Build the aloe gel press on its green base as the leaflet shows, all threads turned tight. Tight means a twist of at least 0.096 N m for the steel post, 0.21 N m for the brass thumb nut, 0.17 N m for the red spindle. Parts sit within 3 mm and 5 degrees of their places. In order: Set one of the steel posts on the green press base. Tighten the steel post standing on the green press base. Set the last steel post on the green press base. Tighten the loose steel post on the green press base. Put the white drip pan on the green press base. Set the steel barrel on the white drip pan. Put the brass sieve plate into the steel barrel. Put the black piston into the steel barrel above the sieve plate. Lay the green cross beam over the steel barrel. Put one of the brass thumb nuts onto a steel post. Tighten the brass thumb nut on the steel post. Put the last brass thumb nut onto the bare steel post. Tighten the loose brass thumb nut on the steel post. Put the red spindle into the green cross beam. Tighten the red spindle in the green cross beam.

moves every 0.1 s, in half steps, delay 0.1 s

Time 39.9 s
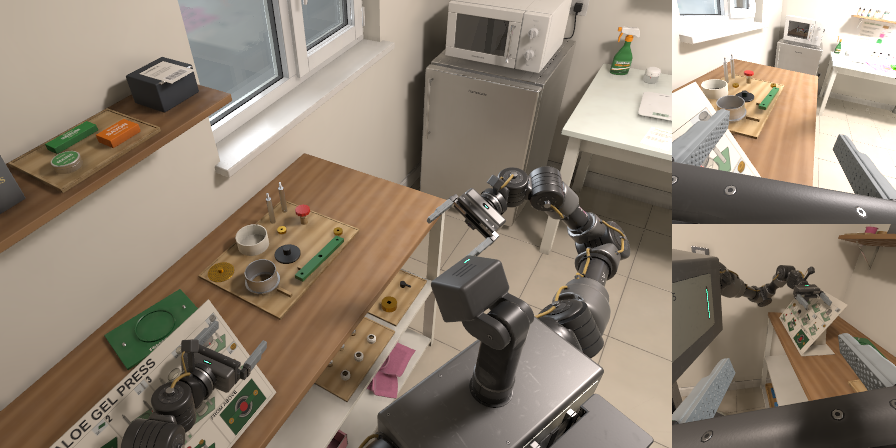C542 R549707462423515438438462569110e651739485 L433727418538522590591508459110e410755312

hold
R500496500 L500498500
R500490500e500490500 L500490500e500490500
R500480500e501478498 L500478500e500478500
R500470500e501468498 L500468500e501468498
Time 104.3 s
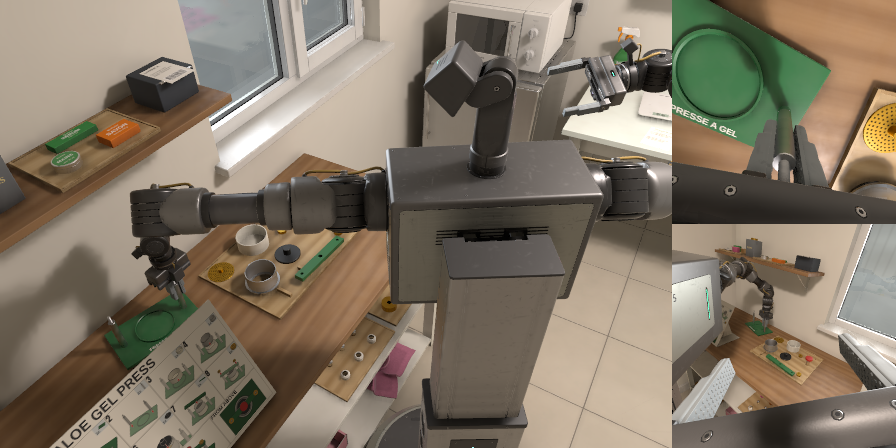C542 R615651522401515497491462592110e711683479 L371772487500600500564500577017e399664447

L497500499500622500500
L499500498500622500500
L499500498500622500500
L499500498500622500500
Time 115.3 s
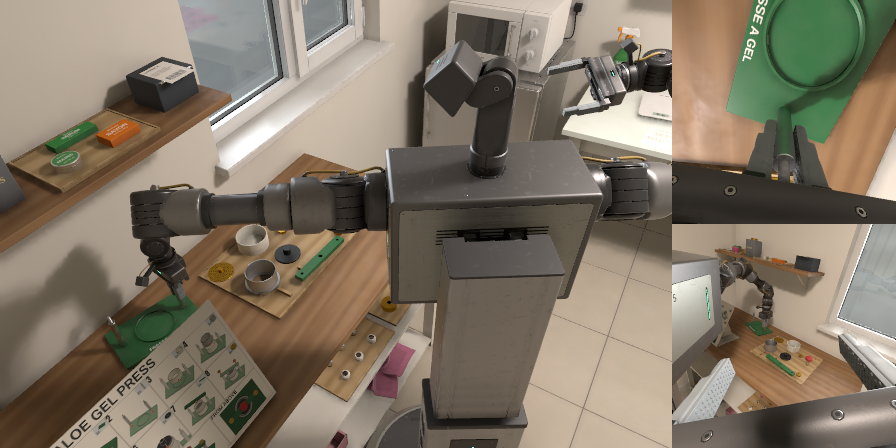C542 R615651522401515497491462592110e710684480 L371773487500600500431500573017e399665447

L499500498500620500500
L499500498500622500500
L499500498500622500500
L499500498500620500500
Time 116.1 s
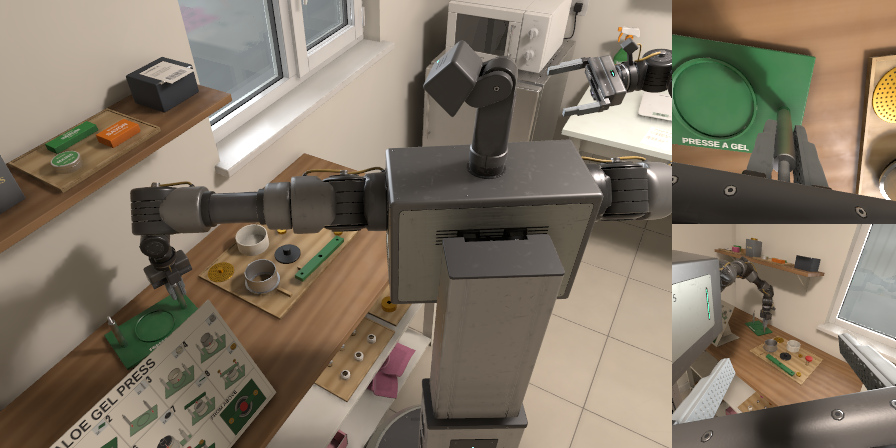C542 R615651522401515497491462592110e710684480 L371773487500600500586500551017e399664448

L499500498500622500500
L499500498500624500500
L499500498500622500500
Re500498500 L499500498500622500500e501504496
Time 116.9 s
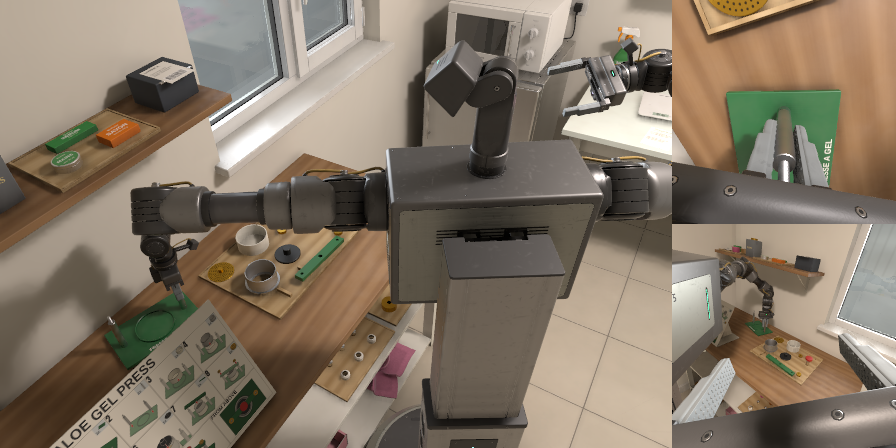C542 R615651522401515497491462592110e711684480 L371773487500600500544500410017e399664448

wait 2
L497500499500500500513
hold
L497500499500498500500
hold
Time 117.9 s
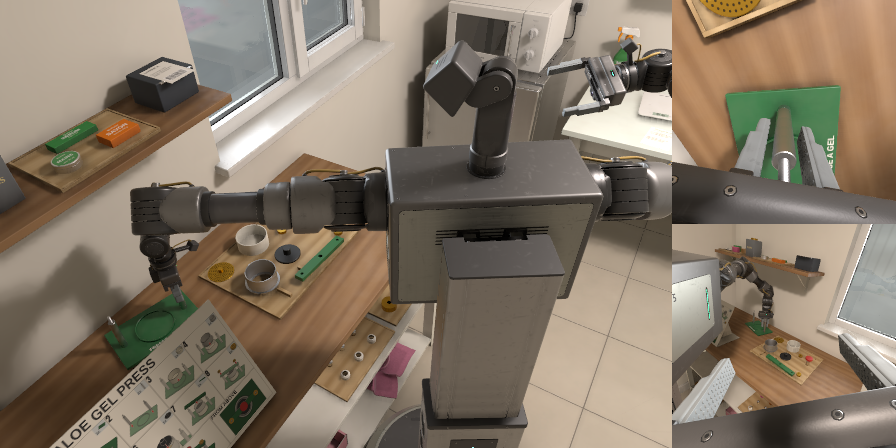C542 R615651522401515497491462592110e711684480 L371773487500600500544500410030e399664448

L500500500500392500500
L500500500500382500500
L500500500500382500500
L500500500500380500500
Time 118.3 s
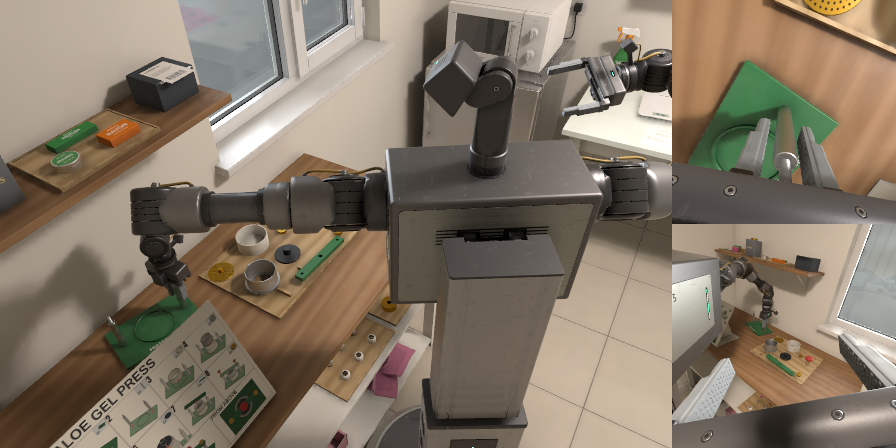C542 R615651522401515497491462592110e711684480 L371773487500600500594500466030e399664448

L500498500500380500500
L500498500500380500500
L500500500500382500500
L500500500500380500500
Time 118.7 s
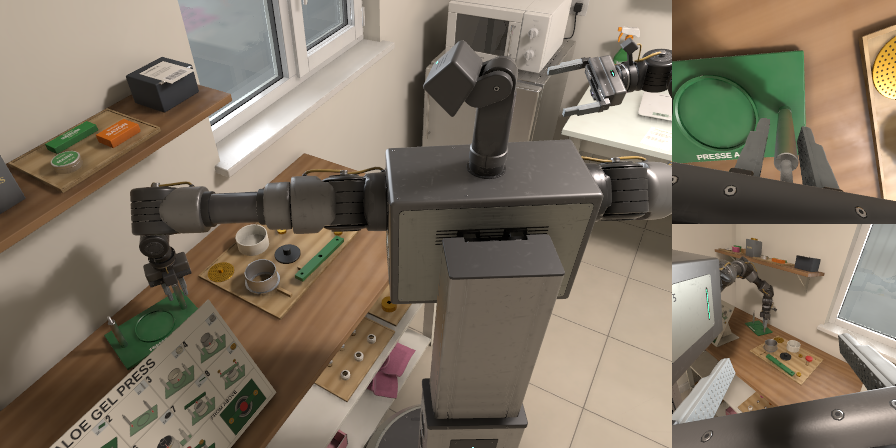C542 R615651522401515497491462592110e711684480 L371773487500600500586500552030e399664448

L500500500498380501500
L500500500498380501500
L501500502501380502500
L500500500501382502500
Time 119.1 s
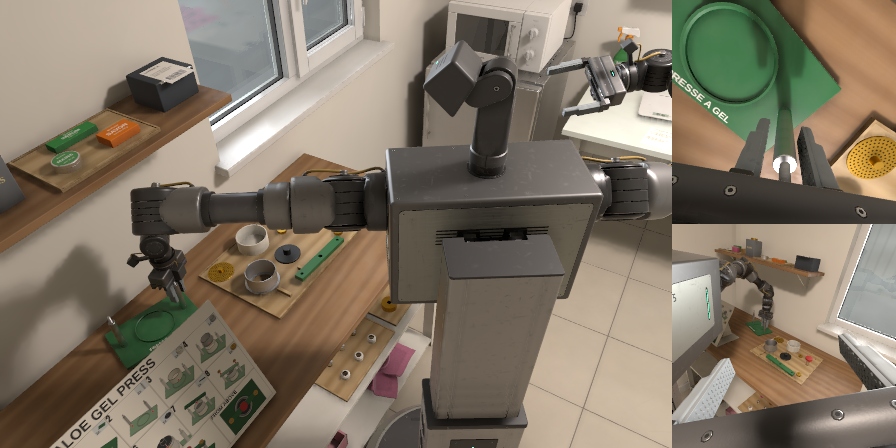C542 R615651522401515497491462592110e711684480 L370773487500600500504500600030e399664448

Re500498500 L499500498500380500500e500506494
L502500499500380500500
L501498502500378500500
L501500497500380500500
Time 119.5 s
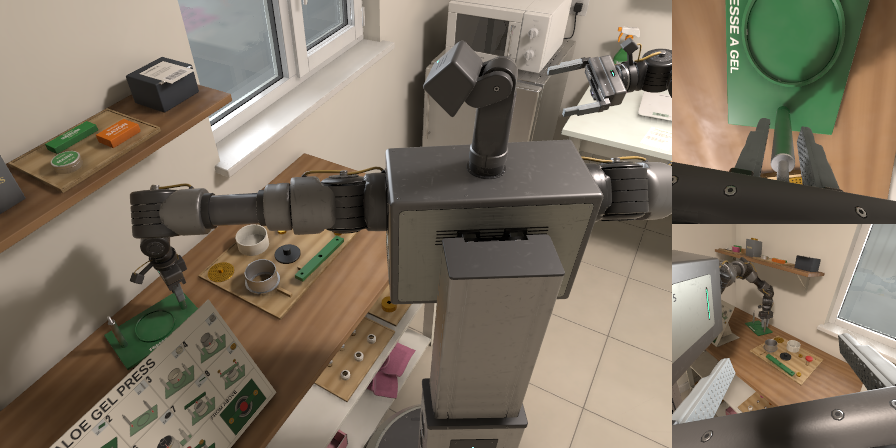C542 R615651522401515497491462592110e711684479 L371773487500600500425500566030e399665447

L500500500500382500500
L500500500500382500500
L500500500500382500500
L500500500500380500500
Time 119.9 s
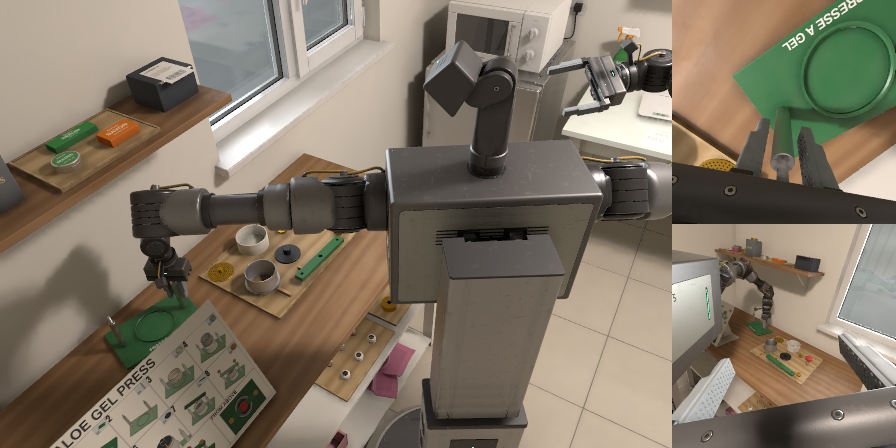C542 R615651522401515497491462592110e711684479 L371773487500600500400500495030e399665447

L500500500500380500500
L500500500500380500500
L500500500500378500500
L502498499500380500500
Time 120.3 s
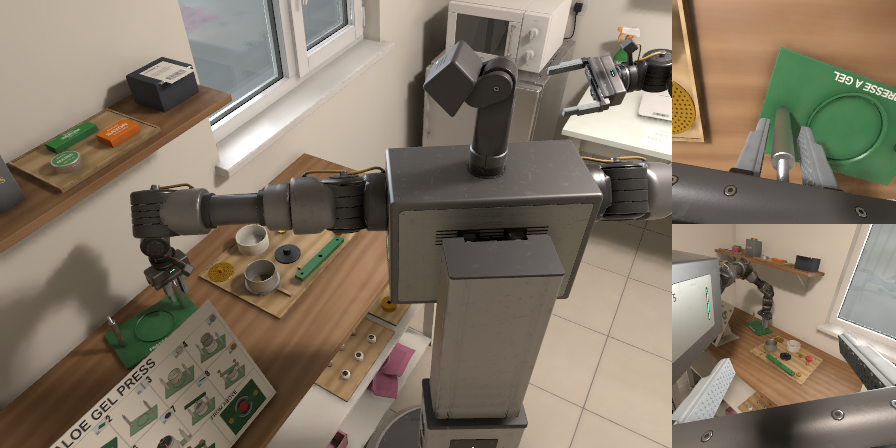C542 R615651522401515497491462592110e711684479 L370773487500600499441499419030e399665447

L502498499500406500470
L500500500502454499500
hold
hold
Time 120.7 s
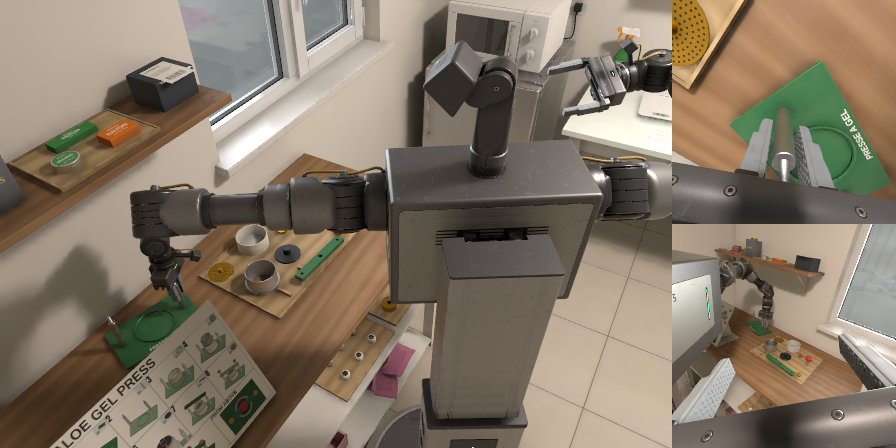C542 R615651522401515497491462592110e711684479 L371773487500600500491500400018e399665447

hold
hold
L499500498500526500500
L499500498500574500500e499504498
L499500498500608500500
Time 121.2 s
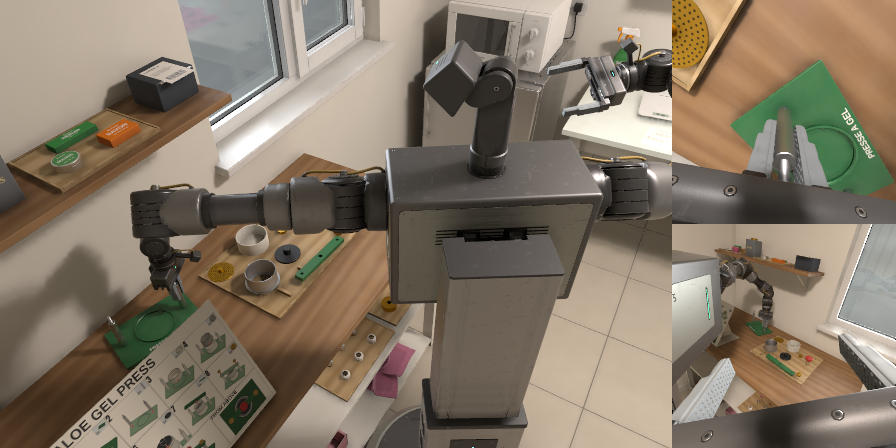C542 R615651522401515497491462592110e711684480 L371773487500600500476500403017e399665447

L499500498500620500500
L499500498500622500500
L499500498500622500500
L499500498500620500500
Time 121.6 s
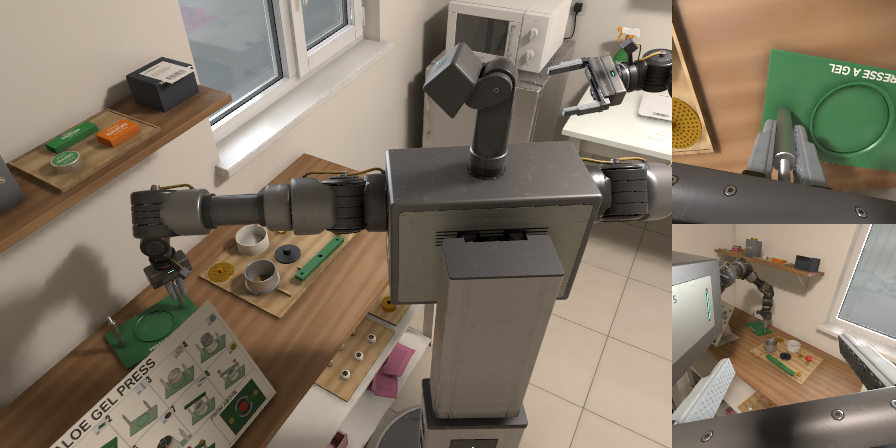C542 R615651522401515497491462592110e711684480 L371773487500600500415500447017e399665447

L499500498500622500500
L499500498500622500500
L499500496500620500500
L497500497500620500500
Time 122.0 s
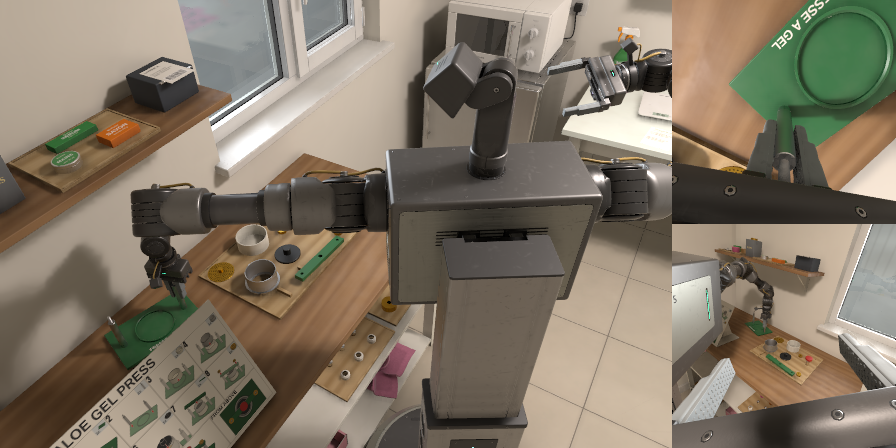C542 R615651522401515497491462592110e711684480 L371773487500600500406500534017e399665448

L497500497500622500500
Re498500501 L497500497500624500500e501504496
L497500499500620500500
L497500499500620500500
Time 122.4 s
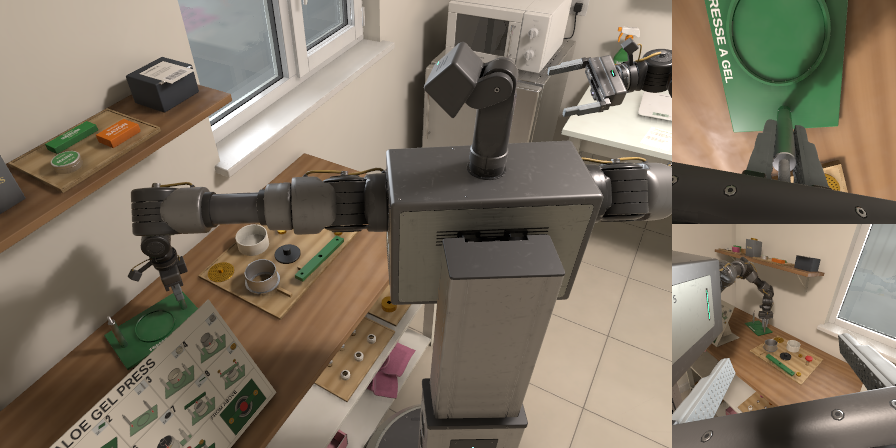C542 R616651522401515497491462592110e710684480 L371773487500600500468500595017e399665448

L497500499500622500500
L497500499500622500500
L497500499500622500500
L497500499500596500500
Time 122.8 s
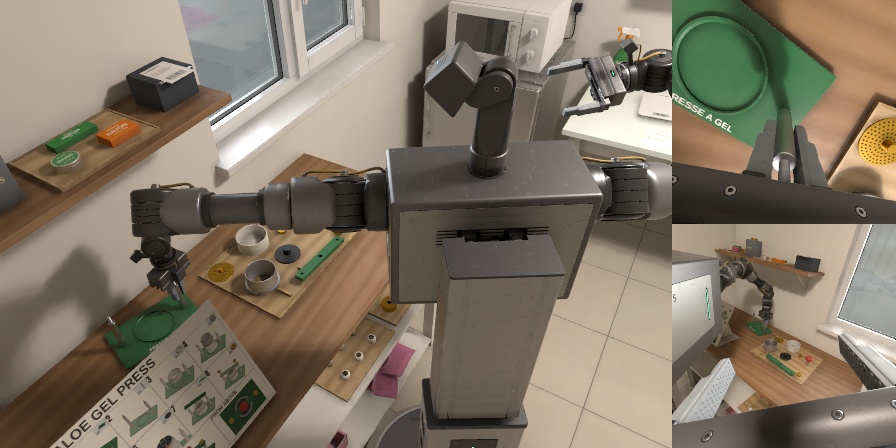C542 R615651522401515497491462592110e710684480 L371773487500600500562500578017e399664447

L497500499500548500500
hold
hold
L497500499500530500500
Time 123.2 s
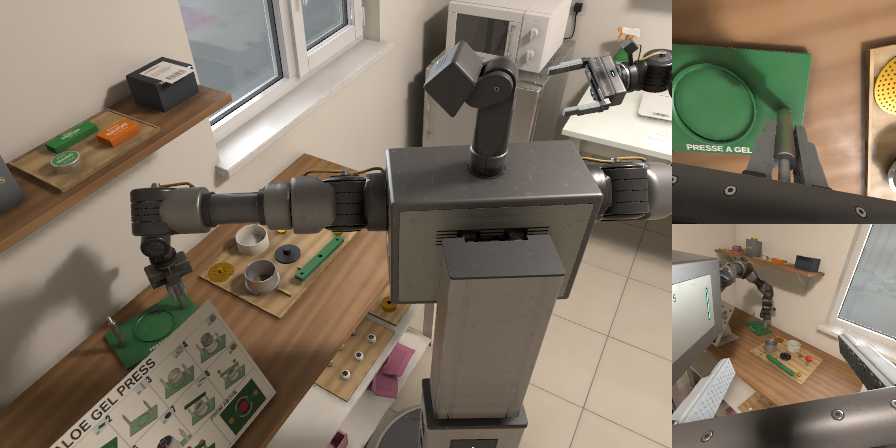C542 R615651522401515497491462592110e710684480 L371773487500600500584500554017e399664448

L497500499500560500500
L497500499500570500500
L497500499500570500500
L498500501500572500500
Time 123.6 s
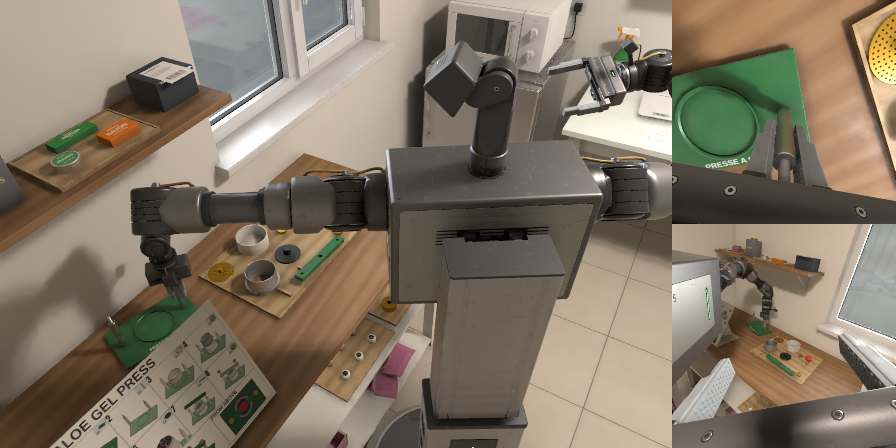C542 R615651522401515497491462592110e710684480 L371773487500600500597500523017e399664448

L498500501498572501500
L499500498498572501500
L497500499500574500500
L499500498500574500500
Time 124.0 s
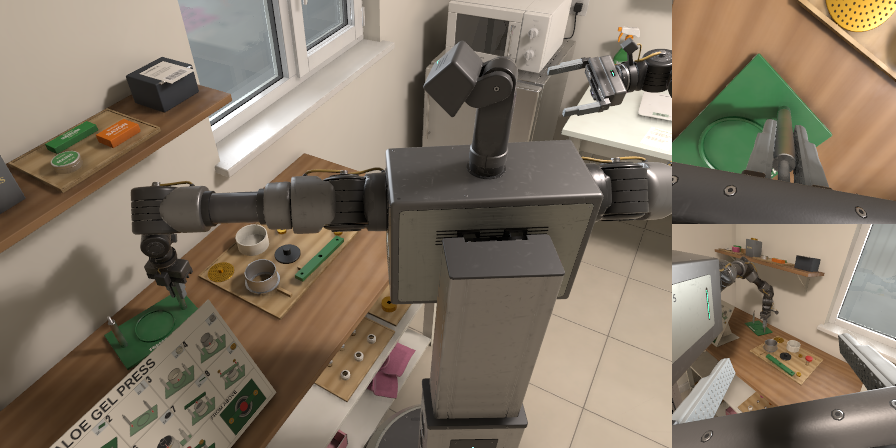C542 R615651522401515497491462592110e710684480 L371773487500600500594500465018e399664448

L499500498500568500500
L500500500500544500500
L500500500500518500500
hold
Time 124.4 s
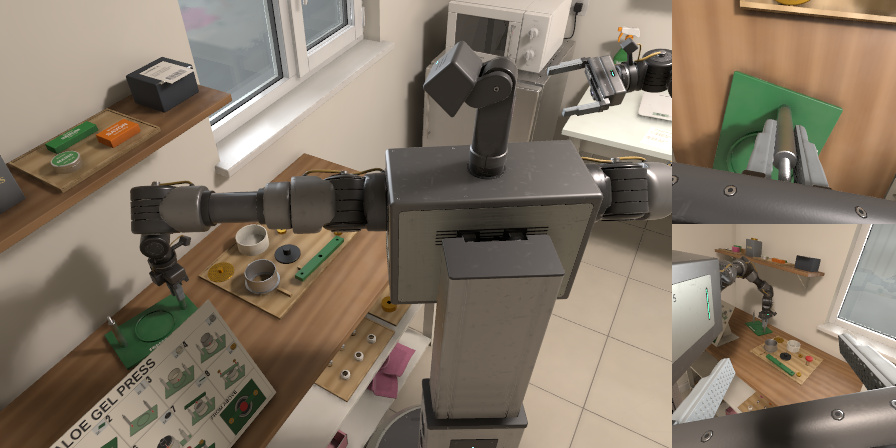C542 R615651522401515497491462592110e710684480 L370773487500600500574500433018e399663448

L501500502500502500500
hold
L501500502500502500528
hold
hold
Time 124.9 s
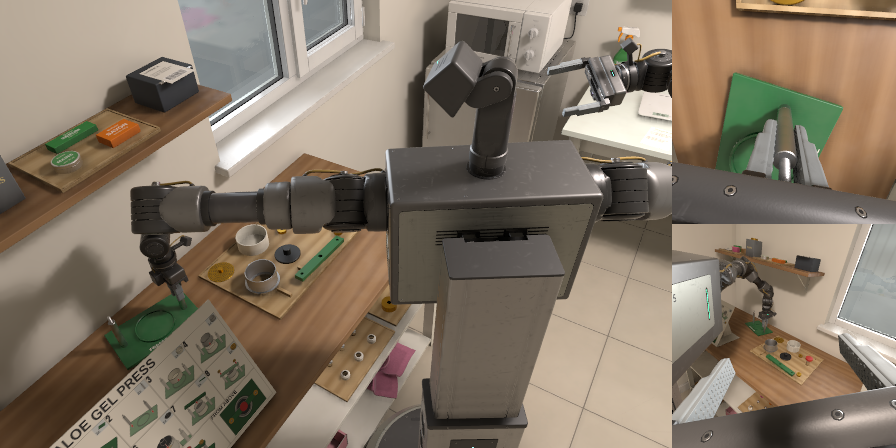C542 R615651522401515497491462592110e710684480 L370773487500600500573500432020e399664448

hold
L502496499
L510488509
L520476521500498500503
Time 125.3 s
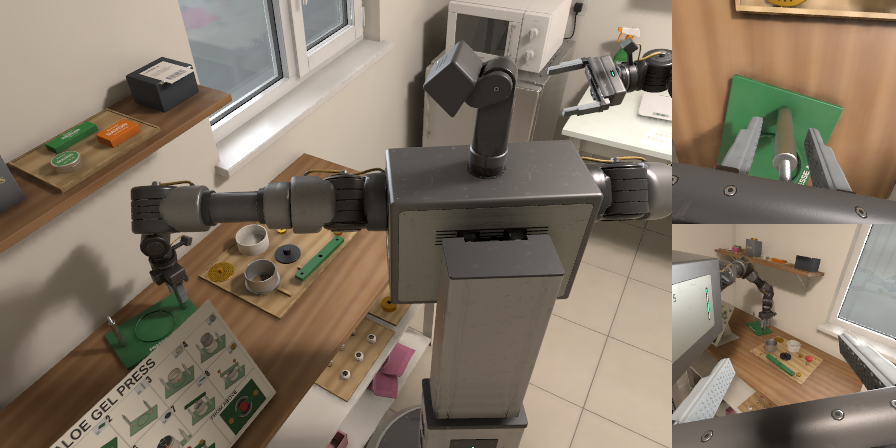C542 R615651522401515497491462592110e710684480 L371773487500600500572500431045e399663448

L530466538503492503500
L536460555508484506519
L536466581523466513500
L530476600539448523519
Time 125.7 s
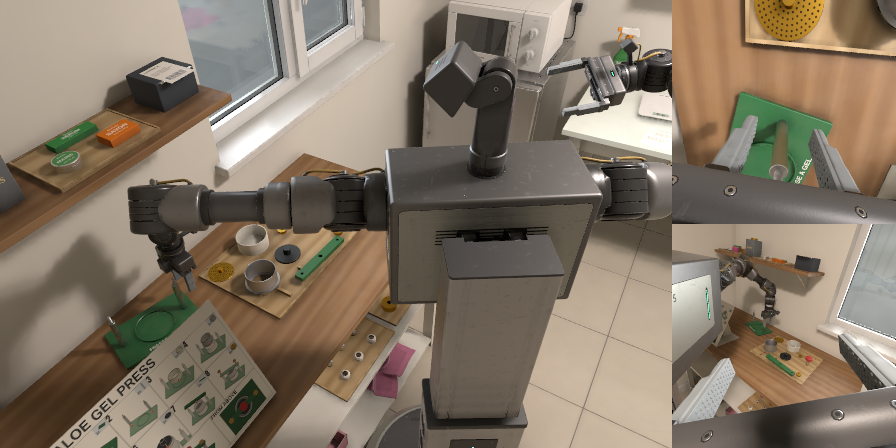C542 R615651522401515497491462592110e710684480 L377766497496600505578506438064e399660446

L527480611550438523500
L529480615557436519519
L533480616561436513500
L540480611564438508513
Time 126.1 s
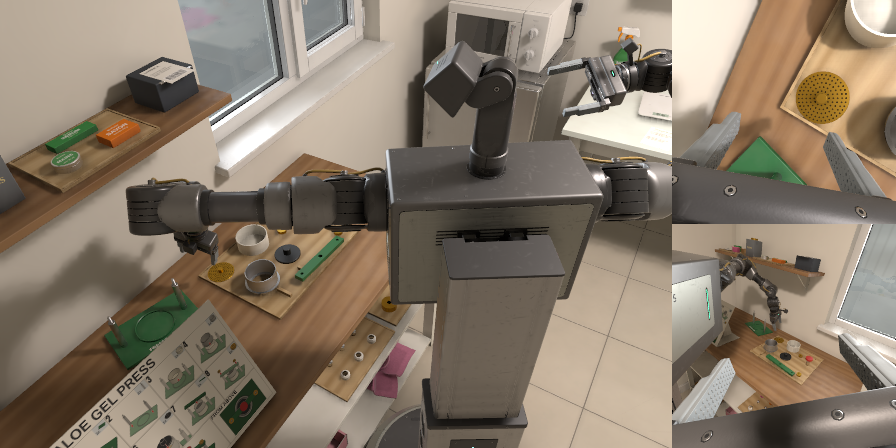C542 R615651522401515497491462592110e710684480 L383762517476592530592532479095e399661446

L558484596561440500500
L576490575559442493500
L593498551551448487500
L602506527539454485500
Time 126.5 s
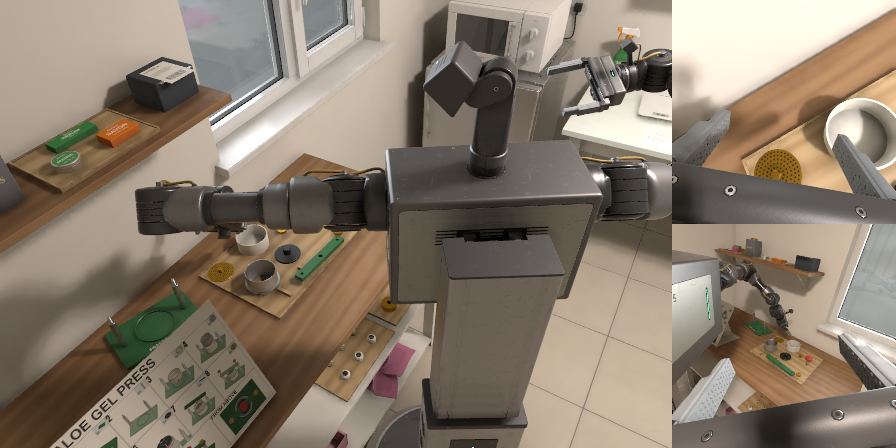C542 R615651522401515497491462592110e710684480 L395758538456573552589529535108e399669454

L596516514530462483500
L582526512524468483500e520556565
L557540512517476488500e518548559
L528548514510486492500e516538535
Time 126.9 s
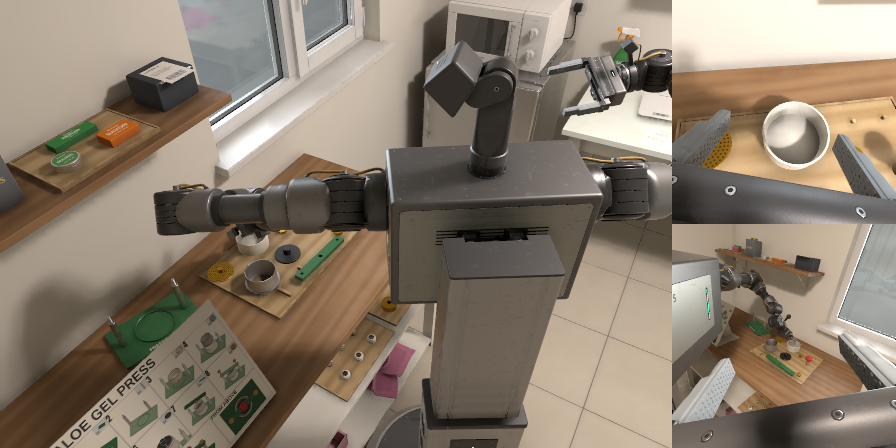C542 R615651522401515497491462592110e710684480 L417762542448566555575504566108e404683470

L508548510505494496500e510524516
L498536505502498499500e506516506
L497516503
L500504500
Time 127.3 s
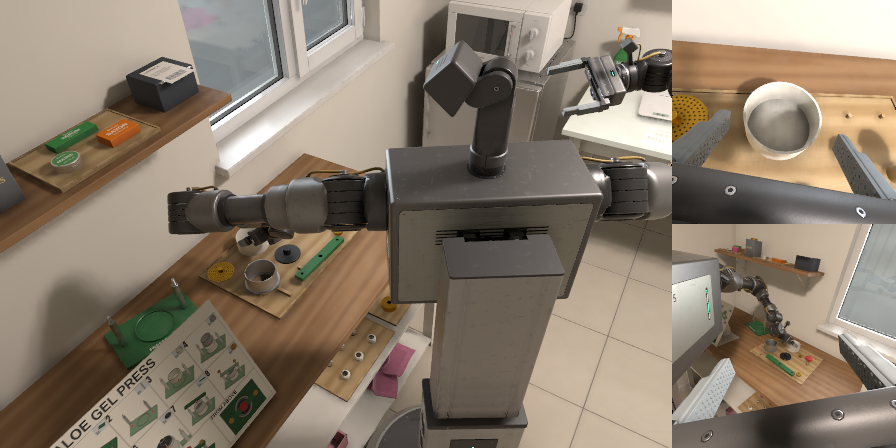C542 R615651522401515497491462592110e710684480 L418771544447565554572500570108e405687472

hold
hold
L491514511
L478528522
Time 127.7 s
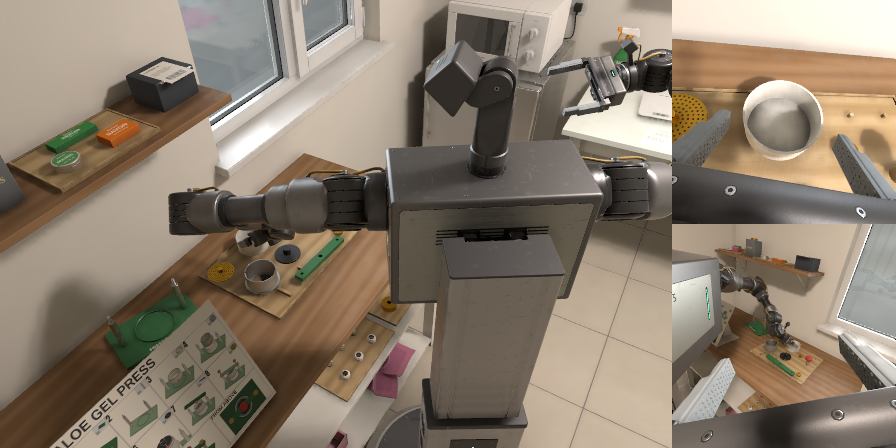C542 R615651522401515497491462592110e710684480 L419771544447565554572500570108e405687472

L469542532499500498500
L464546538
L469540532
L478526522
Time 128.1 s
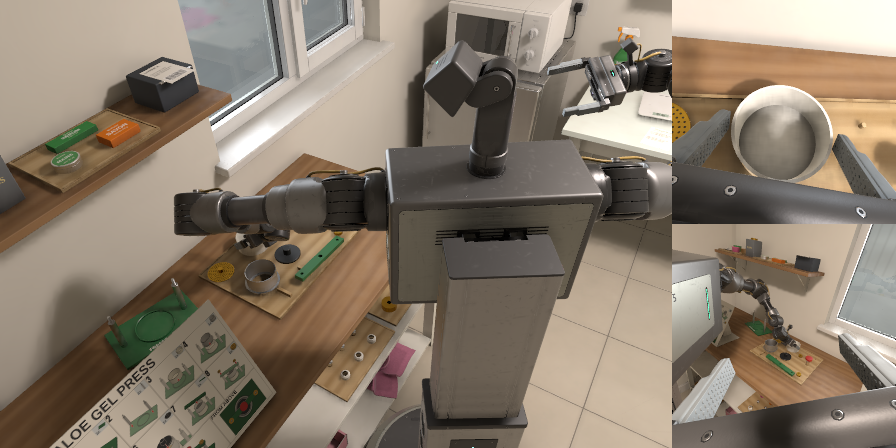C542 R615651522401515497491462592110e710684480 L413779551448566554572500570108e407690476

L491512510
hold
L500500500
L500500500500500500487
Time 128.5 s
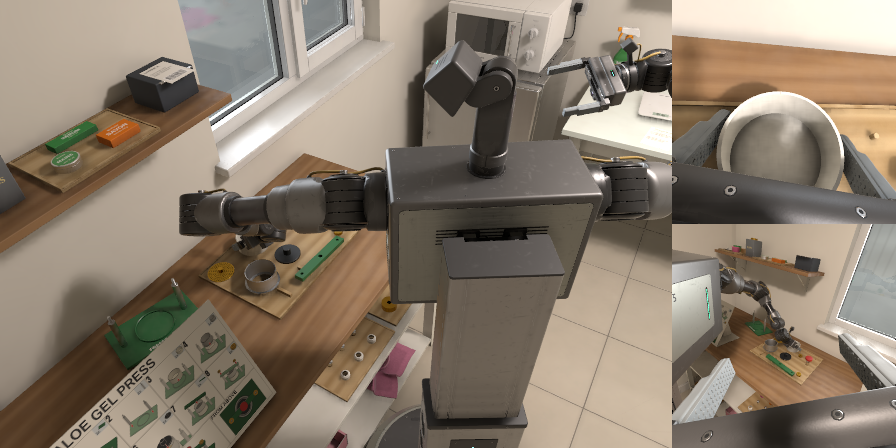C542 R615651522401515497491462592110e710684480 L410783554448566554572500570108e409692477

hold
hold
hold
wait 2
L500480500
